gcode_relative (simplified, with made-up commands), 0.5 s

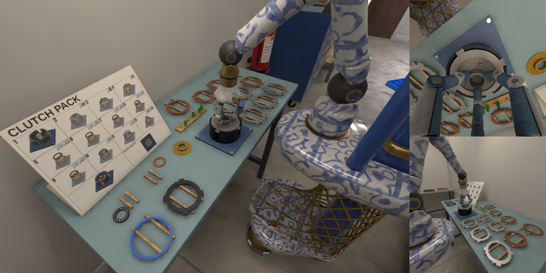R 391 211 88, 0 0 -100, 87 49 0, 31, tips 0 -25 146, 20 11 146, -20 11 146. Base. Camera 82 781 604, 42 -59 -69, -81 -58 0

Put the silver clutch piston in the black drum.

G91 G1 X-0.2 Y-0.1 Z-34.2 A0.0 B0.0 C0.0 S16.8
